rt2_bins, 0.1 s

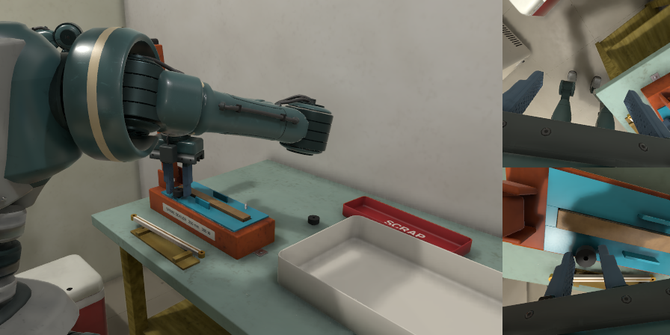R 353 -192 80, 0 1 -100, -23 -97 -1, 33. L 473 87 192, 0 0 -100, 0 -100 0, 110. Base. Camera -517 -463 462, 93 11 -34, 12 -99 0

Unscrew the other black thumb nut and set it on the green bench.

0 128 128 128 128 128 91 179 128 128 128 128 128 128 0 128 128 128
